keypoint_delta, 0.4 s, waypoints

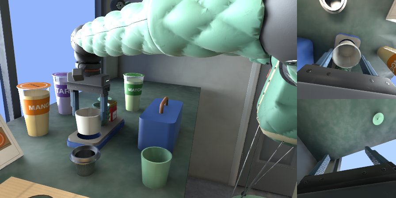R -173 73 1247, 0 100 0, -40 0 -92, 110. L -161 235 592, 0 100 0, -96 0 26, 79. Camera 327, 2 29 96, 100 -6 0

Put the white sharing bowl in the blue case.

R500500500499500501499500501 L499510501510500500491500504
